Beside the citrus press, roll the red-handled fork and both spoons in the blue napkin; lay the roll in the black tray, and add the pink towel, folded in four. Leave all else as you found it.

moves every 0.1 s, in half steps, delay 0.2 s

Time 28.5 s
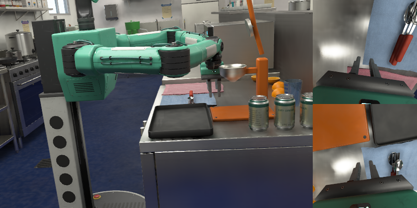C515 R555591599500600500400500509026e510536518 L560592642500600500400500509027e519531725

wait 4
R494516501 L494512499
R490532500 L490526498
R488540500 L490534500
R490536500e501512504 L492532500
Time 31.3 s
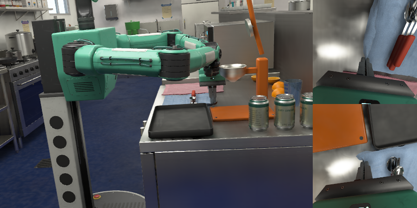C515 R553598599500600500400500509001e509538518 L558597642500600500400500509001e519533726

hold
hold
R485478501e502500502 L485478501e500486502
R473458501e498484491 L471458502e496476511
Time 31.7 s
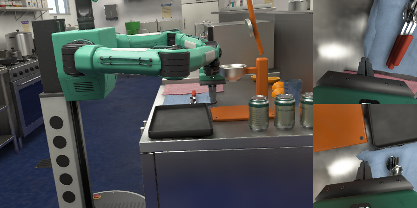C515 R553598599500600500400500509001e509538518 L559597642500600500400500509001e519533726

R457440502500500498500e495470485 L452440505500500498500e490468520
R442432503499500494500 L438436506499500496500
R427438506498500487500 L425438507500498488500
R419452508498500481500 L417450508500498482500
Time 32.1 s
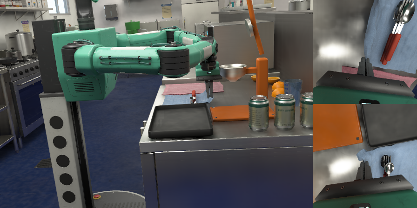C515 R547589599501600500400501509001e508532514 L552588643501600500400501509001e517527730

R411474507499500475500 L411472509499500475500
R411496507497500473500 L411496509497500473500
R424520505499500475500 L423518507497500475500
R442536505498500479500 L440536504498500479500e496510507
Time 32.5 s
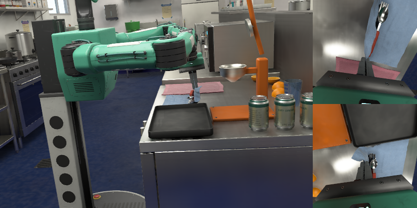C515 R530581601517599499402517509001e506528511 L534580644517599499402517509001e512523737

R461550502499500485500 L459550502499500485500
R477552502498500489500 L475552501500500490500
R486550499500500492500 L485550501500500492500
R488542500499500494521 L490542500499500494520
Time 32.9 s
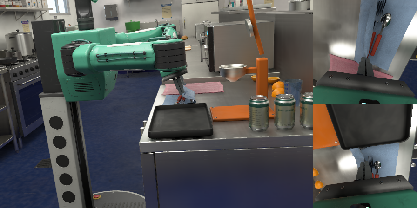C515 R519587602530595498405530508001e506530511 L524587645530595497405530508001e512525738

R492524500 L492524500499500496500
hold
hold
hold
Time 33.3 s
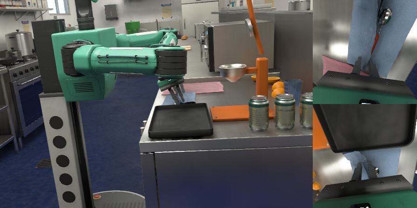C515 R517596602534594497406534508022e507536512 L522596645534594497406534508021e512531738

hold
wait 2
R498500498
hold
hold
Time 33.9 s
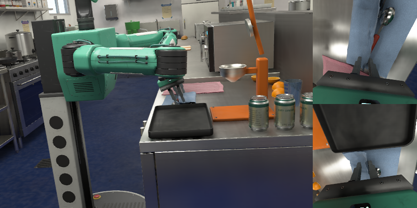C515 R517596602534594497406534508022e507536512 L522596645534594497406534508021e512531738

hold
R485484501500500508500 L485486501502500509503
R471472502503500517503 L471474502502500519504
R453468503503500525500e498482498 L453468503503500527500
R436476504502500531500 L436474505502502531500
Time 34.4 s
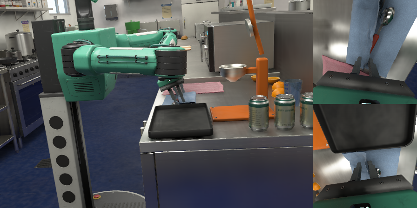C515 R516594602530595497405530508022e506535512 L520594646530595498405531508025e512529738

R423490507502500531500 L423490507502502529500
R419506508503500527500 L419506508503500527500
R432510505502500521500 L429510506504500523500e503504496
R451506502501500516500 L451506502503500515500e504502499
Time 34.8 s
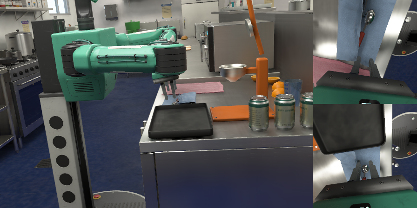C515 R502591603510600499401510509025e507535512 L507590647510599499401510509025e512529739

R473504501 L473502501500500508500
R490502500
hold
R498498500
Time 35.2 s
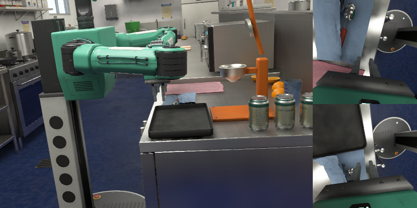C515 R494593604500600500400500509025e507537513 L498592648500600500400500509025e512530739

hold
hold
R511506498 L517504497
R523516498 L535512497
R521528498 L538524495
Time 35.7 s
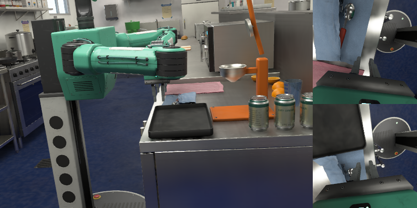C515 R494593604500600500400500509025e507537513 L498592647500600500400500509025e512530739

R509536498 L529534496
R500534498 L513536496
R498524500502500500475 L502528500500500498474
R498514502 L498516500
